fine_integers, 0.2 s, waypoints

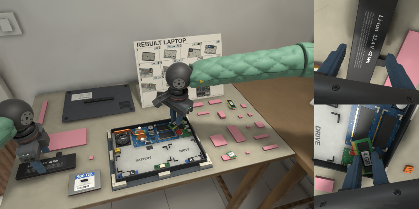R 789 40 73, 1 -3 -100, 87 49 -1, 17. L 743 520 55, 0 0 -100, 100 -1 0, 69. Camera 286 254 635, 72 -20 -66, -26 -97 1
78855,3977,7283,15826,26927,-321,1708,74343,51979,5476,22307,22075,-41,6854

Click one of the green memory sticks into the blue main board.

80952,7314,6609,20242,23955,-123,915,74351,51971,5465,22302,22084,-37,6854
